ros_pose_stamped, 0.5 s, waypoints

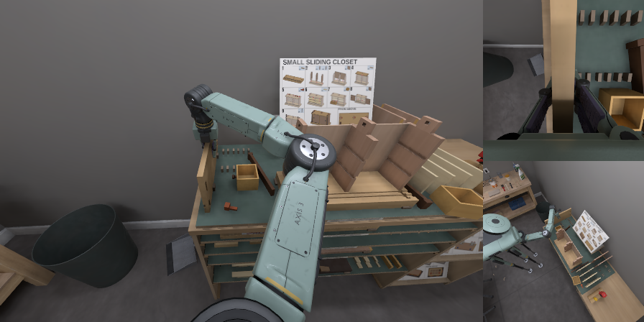R 824 96 126, 26 0 -97, 0 -100 0, 18. Base. Camera 243 -5 510, 80 -4 -60, -6 -100 0
pose: {position: {x: 0.8242, y: 0.0959, z: 0.1255}, orientation: {x: -0.992, y: 0.002, z: -0.130, w: 0.001}}
gripper: {position: 0.0178}
base: {forward: 0.0000, left: 0.0000, turn_left: 0.000}

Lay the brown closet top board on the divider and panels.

pose: {position: {x: 0.7838, y: 0.1422, z: 0.2951}, orientation: {x: -0.960, y: -0.073, z: -0.183, w: 0.200}}
gripper: {position: 0.0000}
base: {forward: 0.0001, left: -0.0002, turn_left: 0.000}
